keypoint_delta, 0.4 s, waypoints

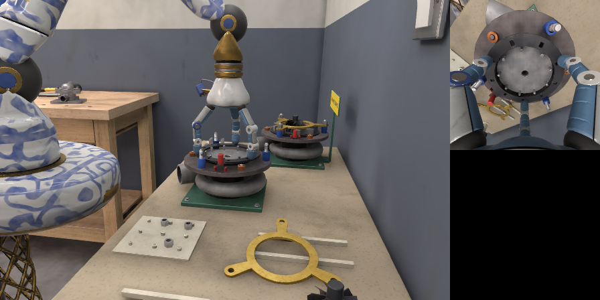R 8 204 726, 0 100 0, 97 0 24, 118, tips 0 -67 147, 58 33 147, -59 33 147. Base. Camera 317, 0 28 96, 100 -1 0

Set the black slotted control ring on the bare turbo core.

R499503501515501503487501496t500526500i466481498m534481499 B500500500
